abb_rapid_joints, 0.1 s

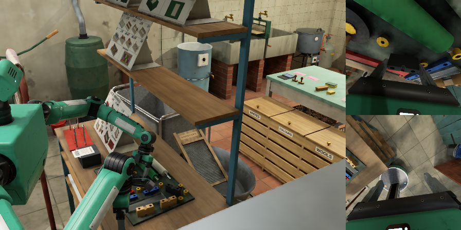R joints 71 53 -52 116 -91 115 -120, 506 -279 1186, 0 0 -100, 0 -100 0, 110. L joints 59 59 -78 93 102 -79 80, 510 320 914, -30 -37 -88, 79 -62 -1, 79. Torso joints 751. Base. Camera 621 -1097 1957, 5 90 -44, 100 -5 0
T_ROB_R: MoveAbsJ [70.6,52.6,-51.7,116.5,-90.9,115.2,-120.3], vmax, fine, tool0;
T_ROB_R: g_MoveTo 110.0;
T_ROB_L: MoveAbsJ [58.6,59.0,-78.4,93.0,101.8,-79.0,80.0], vmax, fine, tool0;
T_ROB_L: g_MoveTo 79.0;
Set_torso [751.4];
Set_base [0.0,0.0,0.0];

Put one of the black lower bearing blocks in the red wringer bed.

T_ROB_R: MoveAbsJ [70.6,52.7,-51.7,116.5,-90.9,115.2,-120.3], vmax, fine, tool0;
T_ROB_L: MoveAbsJ [60.8,61.2,-76.6,96.2,103.3,-82.1,82.3], vmax, fine, tool0;
T_ROB_L: g_MoveTo 69.3;
